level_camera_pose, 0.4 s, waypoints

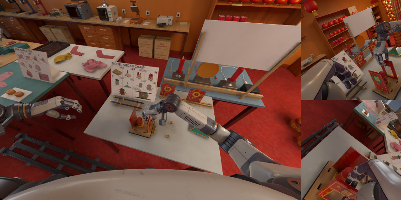R -7 575 304, -3 100 -1, -95 -2 31, 23, tips 15 28 125, 24 66 126, 7 65 125, -10 41 65, -22 39 59. L -350 408 245, 47 88 10, -64 42 -64, 23, tips 15 -28 124, 24 -66 125, 6 -66 126, -10 -40 66, -21 -39 60. Base. Head 0 51. Camera 1525, 0 78 63, 100 0 0
R498644326497600499405498531023t500500500i500500500m500500500r500500500l500500500 L412602311547588510436542436023t500500500i500500500m500500500r500500500l500500500 B500500500 E500500

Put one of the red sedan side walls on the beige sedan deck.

R499633328497600499406498533023i500501500 L412602311547588510436542436024t500501500r500500499l501500499
